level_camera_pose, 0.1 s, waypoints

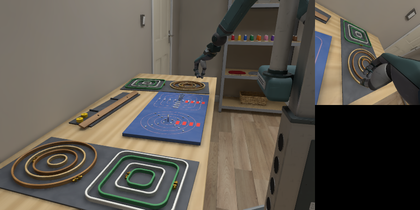R 243 304 1336, 2 100 -3, -57 4 82, 13, tips 15 33 124, 21 60 125, 4 61 125. Base. Camera 400, 0 34 94, 100 0 0
R561576584502600497443504582013t500500500i500500500m500500500 B500500500

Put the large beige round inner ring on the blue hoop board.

R561577584502600497443504582012i500500501m500499500
